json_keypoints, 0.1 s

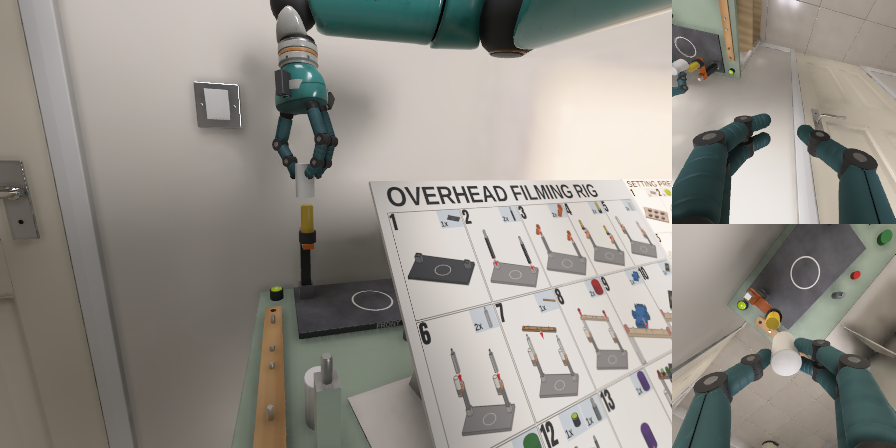R 495 -325 283, 0 -4 -100, -98 -21 1, 22, tips 0 -20 145, 12 19 147, -12 20 146. L 576 -2 532, 38 -18 -91, 42 91 0, 28, tips 0 23 145, 12 -22 147, -12 -22 147. Base. Head -46 11. Camera 170 -67 268, 69 -71 -18, -72 -70 0
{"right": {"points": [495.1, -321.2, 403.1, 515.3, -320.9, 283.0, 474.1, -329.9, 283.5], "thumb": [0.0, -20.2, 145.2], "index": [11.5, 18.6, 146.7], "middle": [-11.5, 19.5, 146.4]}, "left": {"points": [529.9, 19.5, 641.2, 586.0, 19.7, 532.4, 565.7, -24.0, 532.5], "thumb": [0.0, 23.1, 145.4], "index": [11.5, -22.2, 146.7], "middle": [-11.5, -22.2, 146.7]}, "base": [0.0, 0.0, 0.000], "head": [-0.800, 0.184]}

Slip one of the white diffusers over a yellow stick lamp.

{"right": {"points": [510.5, -333.6, 404.4, 524.7, -335.9, 284.4, 497.8, -341.7, 284.5], "thumb": [0.0, -11.0, 142.1], "index": [11.5, 9.9, 143.6], "middle": [-11.5, 12.4, 144.3]}, "left": {"points": [530.1, 19.3, 641.1, 586.1, 19.4, 532.3, 565.8, -24.1, 532.4], "thumb": [0.0, 22.7, 145.4], "index": [11.5, -22.3, 146.6], "middle": [-11.5, -22.1, 146.6]}, "base": [0.1, 0.0, 0.000], "head": [-0.798, 0.185]}
